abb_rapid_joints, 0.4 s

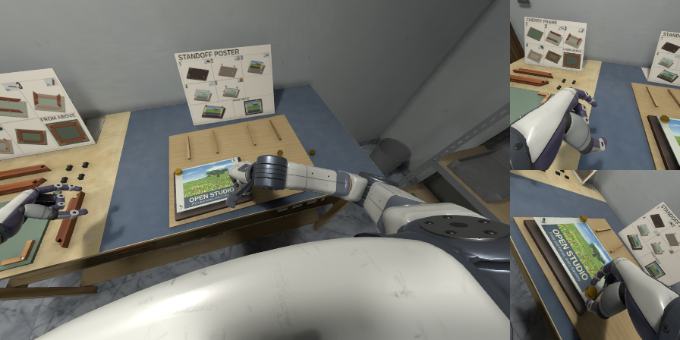R joints 34 33 -61 134 23 -89 47, 394 -45 69, 0 -1 -100, 88 47 0, 17, tips 12 24 124, 19 67 125, 7 45 69, -10 42 62, -21 41 56. L joints 29 111 -63 125 9 -5 136, 428 401 150, 28 -58 -77, -90 -44 0, 38, tips 11 -9 124, 21 -88 125, 5 -36 72, -9 -34 63, -20 -35 59. Torso joints 705. Base. Head -15 56. Camera 119 -18 584, 54 -14 -83, -26 -97 0
T_ROB_R: MoveAbsJ [34.4,33.4,-60.6,134.4,22.6,-89.3,46.5], vmax, fine, tool0;
T_ROB_R: g_MoveTo 17.0;
T_ROB_R: Set_thumb [11.9,24.2,124.1];
T_ROB_R: Set_index [18.7,67.3,125.1];
T_ROB_R: Set_middle [6.8,45.1,69.1];
T_ROB_R: Set_ring [-9.9,42.2,62.2];
T_ROB_R: Set_little [-21.3,40.8,56.0];
T_ROB_L: MoveAbsJ [28.8,111.0,-63.1,125.5,9.1,-5.1,136.1], vmax, fine, tool0;
T_ROB_L: g_MoveTo 37.7;
T_ROB_L: Set_thumb [11.2,-9.3,124.0];
T_ROB_L: Set_index [21.3,-88.0,125.0];
T_ROB_L: Set_middle [5.3,-35.8,72.0];
T_ROB_L: Set_ring [-9.0,-34.4,63.0];
T_ROB_L: Set_little [-20.3,-35.1,58.7];
Set_torso [705.2];
Set_base [0.0,0.0,0.0];
Set_head [-15.0,56.1];

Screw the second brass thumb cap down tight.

T_ROB_R: g_MoveTo 0.5;
T_ROB_R: Set_thumb [3.2,37.2,124.5];
T_ROB_R: Set_index [28.3,54.9,124.5];
T_ROB_R: Set_middle [6.8,45.0,68.7];
T_ROB_R: Set_ring [-9.9,42.1,61.8];
T_ROB_R: Set_little [-20.9,40.8,56.0];
T_ROB_L: g_MoveTo 37.2;
T_ROB_L: Set_thumb [11.4,-9.3,123.5];
T_ROB_L: Set_index [21.7,-87.5,125.4];
T_ROB_L: Set_middle [5.4,-35.6,72.4];
T_ROB_L: Set_ring [-9.1,-33.9,63.8];
T_ROB_L: Set_little [-19.7,-35.2,58.6];
Set_base [0.0,0.1,0.0];
